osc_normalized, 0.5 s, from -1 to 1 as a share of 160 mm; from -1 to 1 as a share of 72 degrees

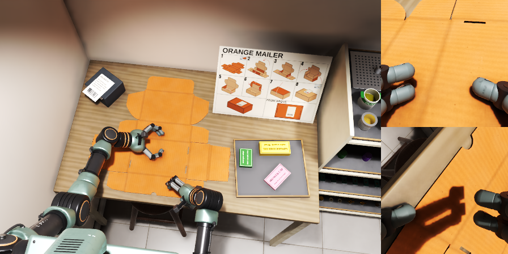R 399 -92 26, 27 52 -81, 55 61 57, 56, tips 0 -37 134, 12 36 136, -12 36 136. L 599 -6 14, 26 -79 -55, -97 -21 -15, 54, tips 0 35 133, 12 -36 136, -12 -37 136. Base. Camera 41 -193 1398, 42 5 -91, 12 -99 0

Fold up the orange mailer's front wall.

[0.028, 0.000, 0.029, 0.000, 0.000, 0.000, 0.07, 0.000, -0.008, 0.005, 0.000, 0.000, 0.000, 0.000, 0.000, 0.000, -0.003, 0.001, 0.002, 0.000, 0.000, 0.000, 0.04, 0.000, 0.006, 0.000, 0.000, 0.000, 0.000, 0.000, 0.000, 0.000, 0.000, 0.000, 0.000]
